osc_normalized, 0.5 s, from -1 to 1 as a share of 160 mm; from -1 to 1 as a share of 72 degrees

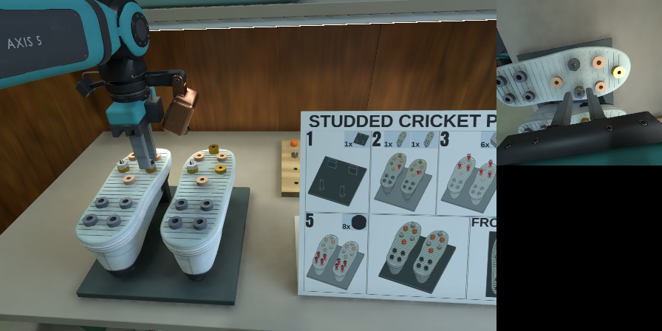R 454 -175 169, 0 0 -100, 97 -24 0, 26. Base. Camera -83 -265 478, 82 -15 -55, -21 -98 -5

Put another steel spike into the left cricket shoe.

[0.000, -0.001, 0.072, -0.001, 0.001, 0.322, 0.43, 0.000, 0.000, 0.000]
